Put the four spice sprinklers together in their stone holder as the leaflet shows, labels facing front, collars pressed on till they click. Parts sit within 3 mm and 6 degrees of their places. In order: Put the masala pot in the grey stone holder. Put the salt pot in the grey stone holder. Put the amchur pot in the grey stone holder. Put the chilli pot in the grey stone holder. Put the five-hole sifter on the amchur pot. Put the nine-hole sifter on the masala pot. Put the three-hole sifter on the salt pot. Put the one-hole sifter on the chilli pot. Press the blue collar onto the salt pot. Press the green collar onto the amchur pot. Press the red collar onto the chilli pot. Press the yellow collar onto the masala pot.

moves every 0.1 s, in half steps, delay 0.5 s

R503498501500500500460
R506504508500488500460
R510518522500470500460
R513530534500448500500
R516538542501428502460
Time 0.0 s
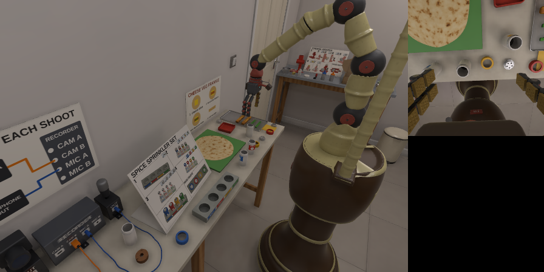C534 R570649538500600500557500582132e637515490

R517538544501416502460
R518536541501412502460
R517534539503412501500
R515532538503412501500
R514534536502412499500
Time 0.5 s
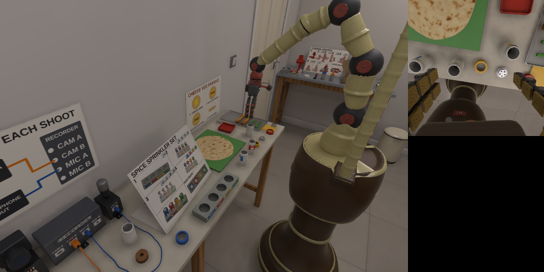C534 R571654543501600499531500595121e635516493

R514534536503412501500
R515536538501412502500
R517536539501412502500
R517538539502414499500
R515540541502418499500
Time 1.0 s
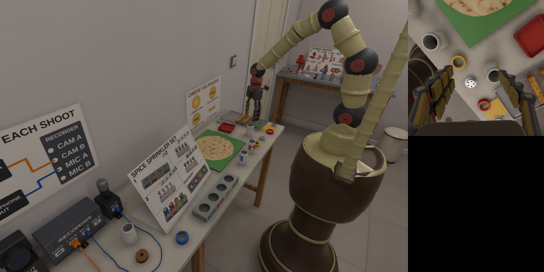C534 R575664554500600500452500588077e631521502

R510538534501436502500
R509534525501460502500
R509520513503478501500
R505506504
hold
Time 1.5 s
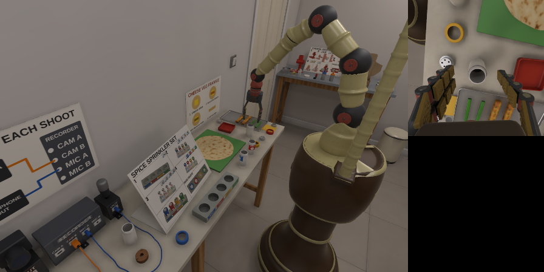C534 R579675565500600499403500526077e627527511

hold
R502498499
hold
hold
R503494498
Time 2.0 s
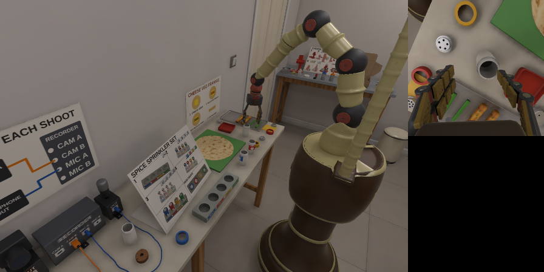C534 R580682570500600500400500499077e624532518

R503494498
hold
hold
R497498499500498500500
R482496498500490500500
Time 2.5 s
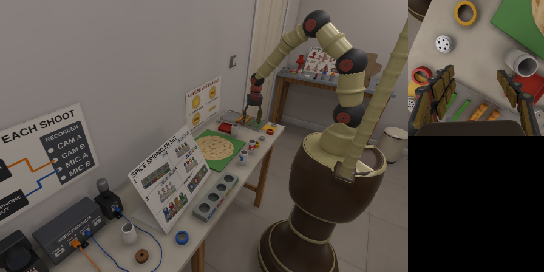C534 R580682570500600500400500499077e624532518

R459496496500480500500
R433496497500462500500
R417498495500448500500
R419496494500446500500
R431496493500454500500
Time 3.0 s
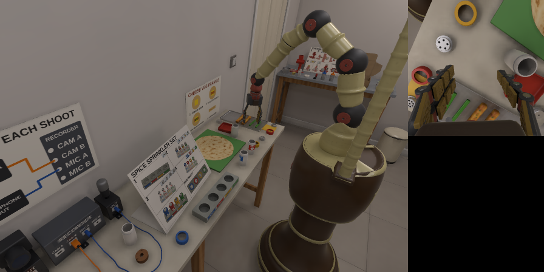C534 R580681570500600500400500498077e624532518

R450494497501470502500
R467496498499482503500
R487496499
R497496499
hold
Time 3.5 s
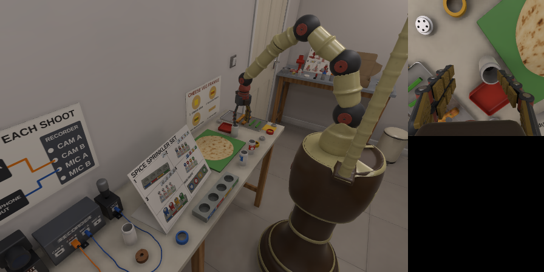C534 R561681569501600500408501460077e615536518

hold
hold
R503514498500500500486
R505530497
R503538498
R502532499
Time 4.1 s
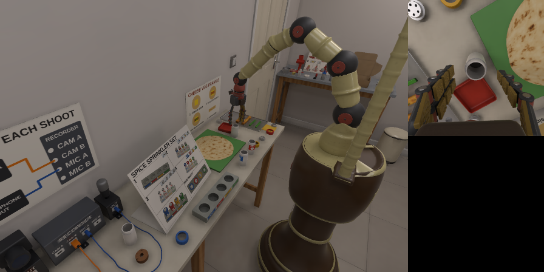C534 R554681569500600500414500449077e611538518

R502530499
R502526499
R502512499
hold
hold
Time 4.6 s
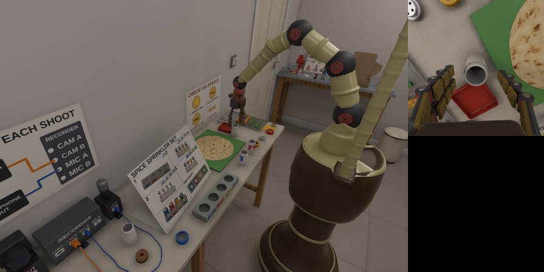C534 R555688568500600499414500449075e609541520

R502498499500500500460
R503498501500500500460
R503498501500500500460
hold
R502496499501500502460
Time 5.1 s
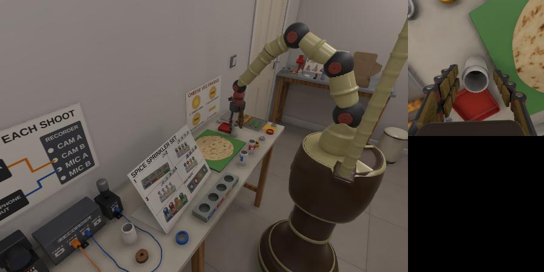C534 R555692568500600500414500449063e607544522

R502496499501500502460
R502496499500500500460
R502496499500500500490
R502498499500500500490
R502498499500500500490
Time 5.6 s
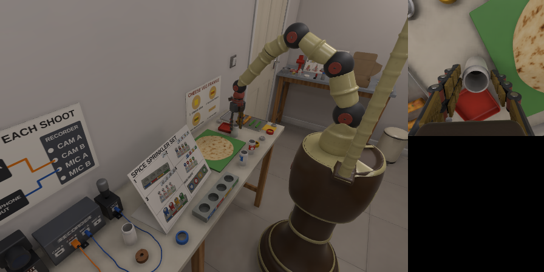C534 R555692568500600500414500449050e607544522

hold
hold
hold
hold
R503468498
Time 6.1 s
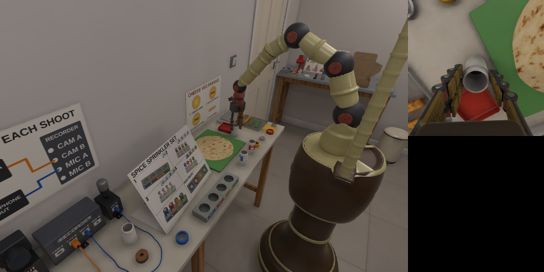C534 R555692568500600500414500449046e607544522

R502440492500502500500
R493422468500514500500
R488428438500530500500
R478450409500546500500
R471476385499560498500
R469490374497572499500
R468490375498580501500
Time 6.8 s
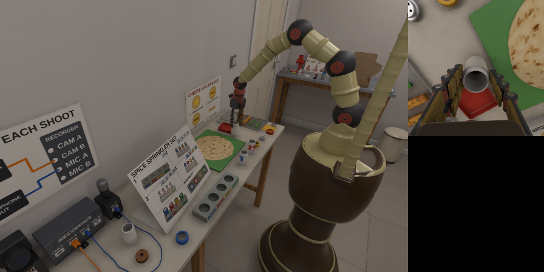C534 R554685567500600500413500451046e610540519

R470490376498584501500
R473492376497588502500
R473492376497590502500
R471492377496592501500
R470490378496592501500
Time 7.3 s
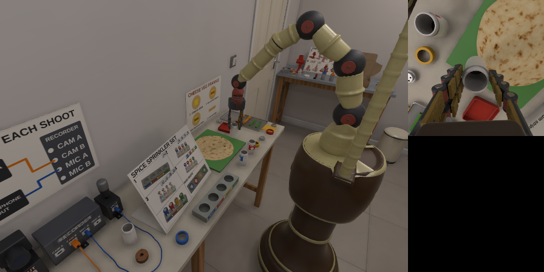C534 R548676540500600501400500501046e611531503

R471490380497592502500
R471490377498592501500
R473492376497592499500
R472492375496590501500
R470492376497584502500
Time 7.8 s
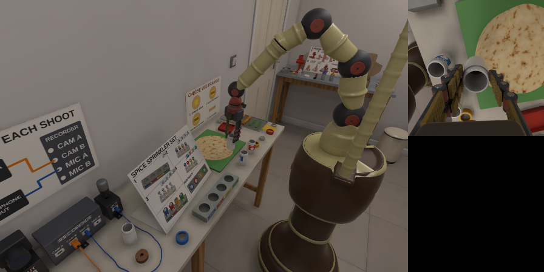C534 R540674507500600501433499574046e609528487

R471490380497576502500
R473492383497570502500
R475494394497560499500
R479498406497548499500
R482500430497532502500
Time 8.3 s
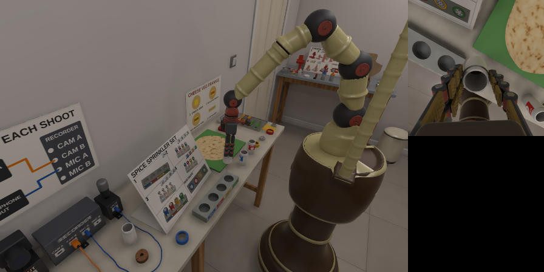C534 R531673474500600501510499599046e606528473

R489504454497518502500
R497502478
hold
R503496501500500500500
hold
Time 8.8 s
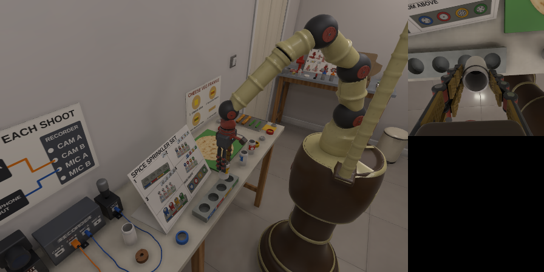C534 R525672446501600501561499579046e602531460

hold
R500518500500502500500
R497538499
R498544501
R498534501
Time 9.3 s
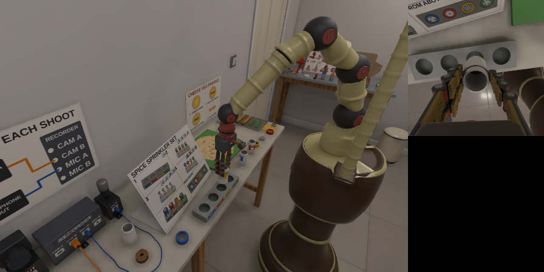C534 R524673441500600500565500576046e601532457

R503524501499500503500
R506520501
R506520501
R503524501
R500524500
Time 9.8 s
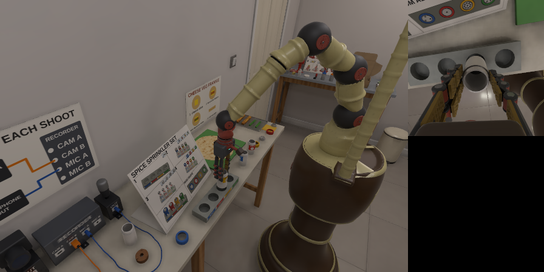C534 R522681441501600500565499576046e596536456

R500520500
R503510501
hold
hold
R506500501500500500510
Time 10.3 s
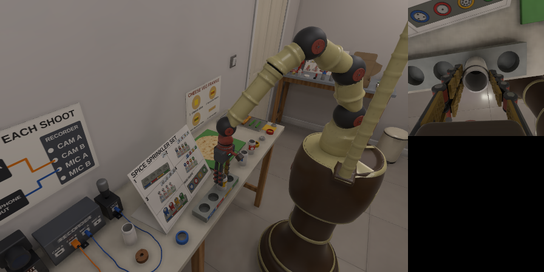C534 R523688441500600500565500576046e593540456

hold
hold
hold
hold
hold
R503494501
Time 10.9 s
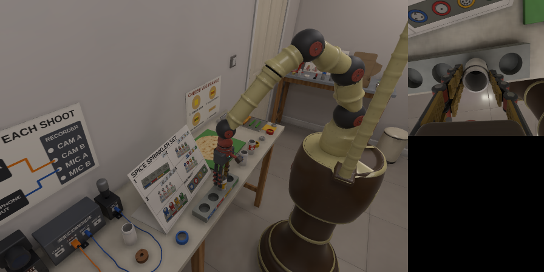C534 R522690441500600500565500576046e592542455

hold
hold
hold
hold
hold
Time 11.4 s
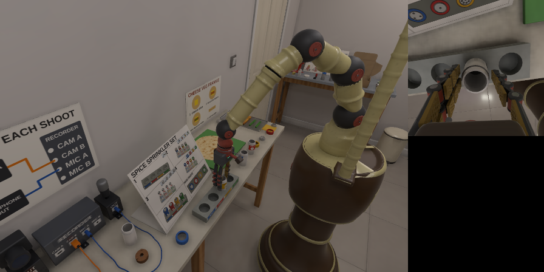C534 R523690441500600500565500576056e592542455

hold
R503494501
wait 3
R503472501
R504442502500502500500
R506418506500508500500
R514414514500518500520
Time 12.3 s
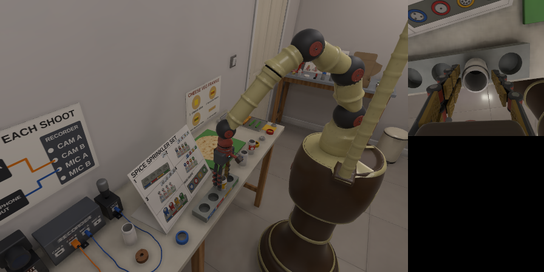C534 R523690441500600500565500576056e592542455

R528432539500544500500
R542456563500570500500
R548482572499584498500
R546500570499588498500
R546510566502588499500
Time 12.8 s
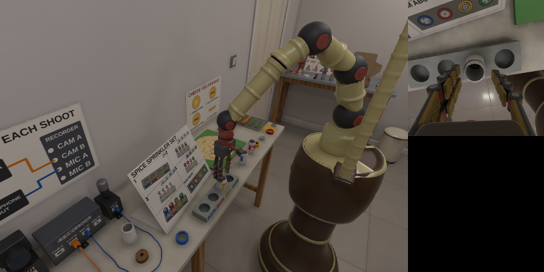C534 R523678442500600500568500573056e597536456

R544510562502588499500
R543508561500588500500
R545508561500588500500
R544508562500588500500
R542508563502588499500
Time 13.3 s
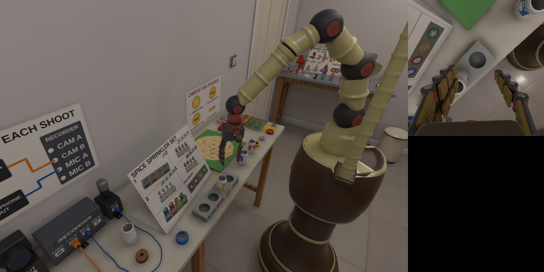C534 R533671459500600499599500513071e608528464

R544510567502588499500
R548510569502586499500
R548512569500578500500
R545514564500568500500
R535518549502548499500
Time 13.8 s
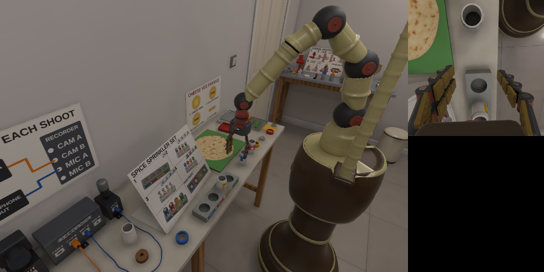C534 R544675475500600499577500436076e613525472

R524516532503526501500
R513510516503510501500
hold
hold
hold
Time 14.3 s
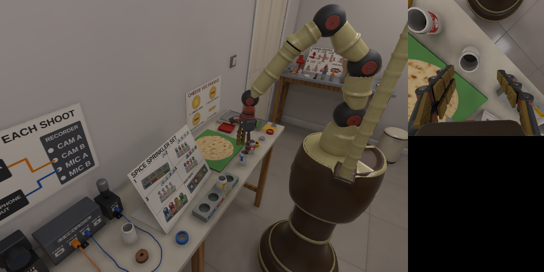C534 R556679493500600499516499401076e617525479

R503496501500474500500
R503496501500448500500
R503496501500428500500
R503498501500418500500
R503498501500414500500
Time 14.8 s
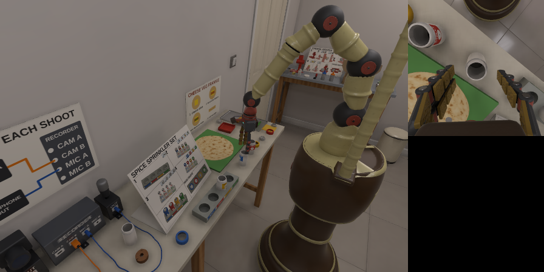C534 R557681495500600500509500400076e617526481

R503496501500412500500
R503496501500412500500
R503496501500412500500
R504498499500412500500
R504498499501412502500
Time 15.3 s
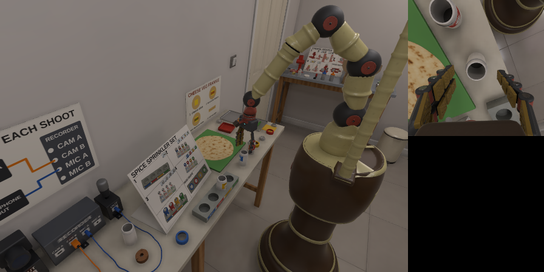C534 R557681495500600500561500421076e617526481

R503496501501412502500
R503496501500412500500
R503496501500412500500
R503498501500414500500
R504498499500414500500
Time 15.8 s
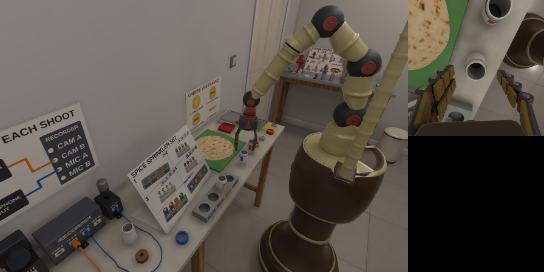C534 R558681495500600500600500491076e617526481

R504498499502412499500
R503496501500414500500
R502496499500420500500
R503496501501436502500
R503498501501454502500
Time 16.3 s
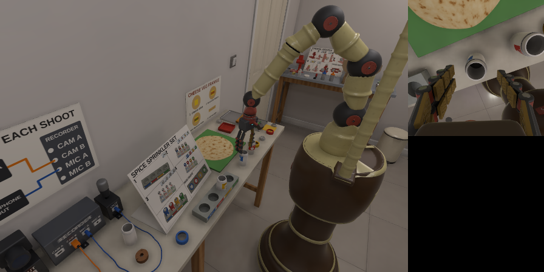C534 R557681495500600500575500566076e617526481

R503496501500476500500
hold
hold
hold
R504498499500476500500
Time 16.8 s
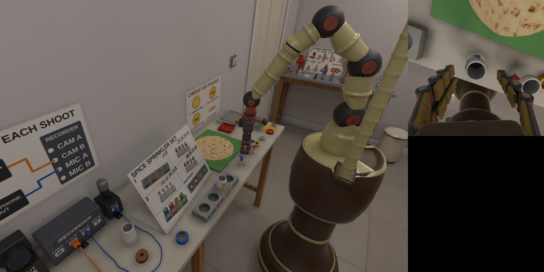C534 R558681495500600500515500599076e617526481

R504498499500450500500
R503498501500432500500
R501496502500422500500
R503496501500418500500
R503496501501418502500
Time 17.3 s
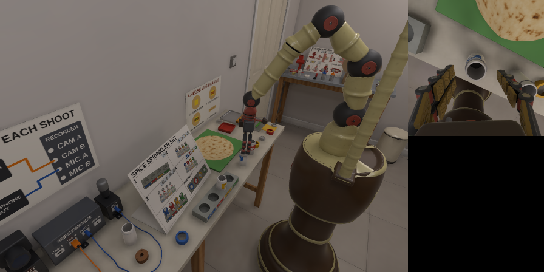C534 R557681495500600500507500600076e617526481

R503498501501416502500
R503498501500416500500
R503498501500420500500
R501496502500424500500
R503496501500440500500
